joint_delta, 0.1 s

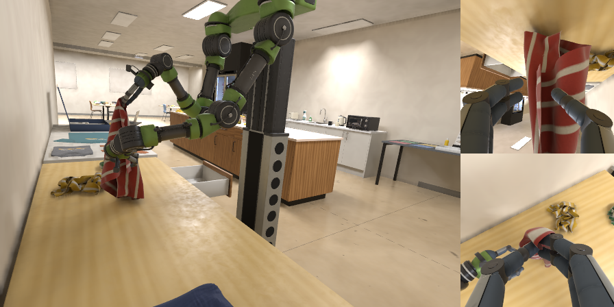R joints -16 8 132 10 -87 121, 564 -124 1272, 56 -26 -79, -43 -90 0, 0, tips 0 -5 143, 12 8 146, -12 7 146. L joints -7 25 56 66 -62 158, 586 -34 1029, -35 -74 -57, 90 -43 0, 41, tips 0 29 146, 12 -28 147, -12 -28 147. Torso joints 837. Base. Camera 784 1032 1309, -54 -81 -21, -84 54 7

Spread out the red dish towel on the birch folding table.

Rt500507496i500492497m500492496 L496500495502506496500t500500500i500500500m500500500 B500500500
